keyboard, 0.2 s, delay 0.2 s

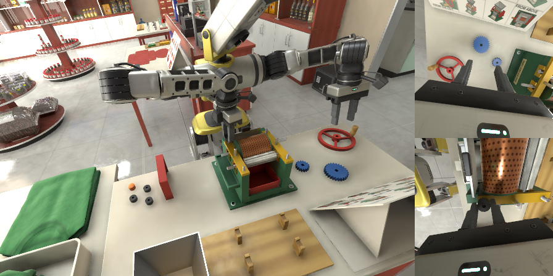R 25 457 565, 0 100 0, 42 0 -91, 28. L 409 428 565, 5 98 -20, -97 0 -25, 50. Base. Camera 661, -7 63 77, 99 11 0

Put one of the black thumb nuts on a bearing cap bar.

R> f1 e15 x28
